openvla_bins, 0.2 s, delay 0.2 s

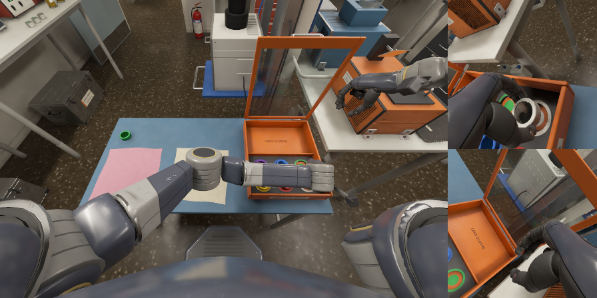R 381 -125 506, 0 53 85, -46 -75 47, 22, tips 15 28 124, 23 65 125, 6 65 125, -10 40 66, -21 39 59. L 340 124 637, 1 53 85, -71 60 -37, 43, tips 15 -19 124, 23 -77 125, 7 -78 125, -10 -43 56, -22 -42 51. Base. Head 0 58. Camera 665, 0 -53 -85

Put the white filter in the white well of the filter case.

128 128 128 128 128 128 59 128 128 128 128 128 128 128 128 128 128 128 128 128 128 128 128 133 135 128 128 128 76 128 128 128 128 128 128 128 128 128 128 128 128 128 128 128 128 128 128 128 128
